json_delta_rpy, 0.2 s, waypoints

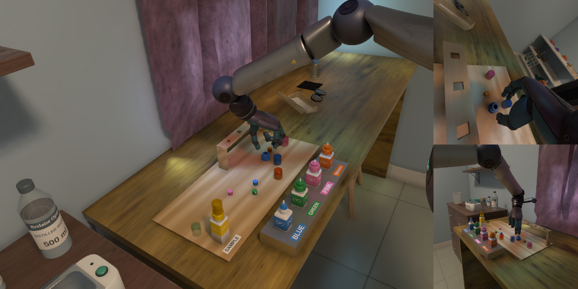R 585 -115 67, -1 1 -100, -71 -70 0, 37, tips 15 21 124, 23 73 125, 7 73 126, -10 40 66, -21 39 59. Base. Camera 157 647 635, 54 -65 -54, -81 -59 -9

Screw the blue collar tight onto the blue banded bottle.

{"arm": {"position": {"x": 4.2, "y": -1.6, "z": -8.9}, "rotation": {"roll": -0.2, "pitch": -0.4, "yaw": 3.1}, "thumb": {"thumb_x": -0.6, "thumb_y": -0.1, "thumb_z": -0.2}, "index": {"index_x": 0.0, "index_y": 0.4, "index_z": -0.1}, "middle": {"middle_x": 0.0, "middle_y": 0.7, "middle_z": 0.1}, "ring": {"ring_x": 0.0, "ring_y": -0.1, "ring_z": -0.2}, "little": {"little_x": 0.3, "little_y": 0.1, "little_z": -0.4}}, "base": {"forward": 0.1, "left": -0.1, "turn_left": 0.0}}
